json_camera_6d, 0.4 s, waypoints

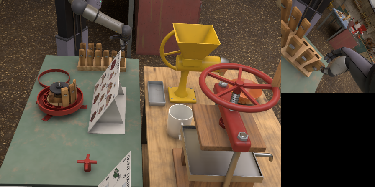R -115 -287 2121, -7 79 60, -4 -61 79, 23, tips 13 21 104, 20 57 105, 5 58 105, -8 34 55. Base. Camera 1225, 6 -79 -60
{"arm": {"position": [-0.115, -0.287, 2.121], "rotation": [-0.997, -0.030, -0.070, -0.037, -0.607, 0.794], "gripper": 0.023, "thumb": [0.013, 0.021, 0.104], "index": [0.020, 0.057, 0.105], "middle": [0.005, 0.058, 0.105], "ring": [-0.008, 0.034, 0.055]}, "base": [0.000, 0.000, 0.000]}

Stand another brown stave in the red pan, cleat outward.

{"arm": {"position": [-0.117, -0.267, 2.137], "rotation": [-0.997, -0.032, -0.068, -0.035, -0.607, 0.794], "gripper": 0.021, "thumb": [0.013, 0.023, 0.104], "index": [0.020, 0.056, 0.105], "middle": [0.005, 0.058, 0.105], "ring": [-0.008, 0.034, 0.055]}, "base": [0.000, 0.000, 0.000]}
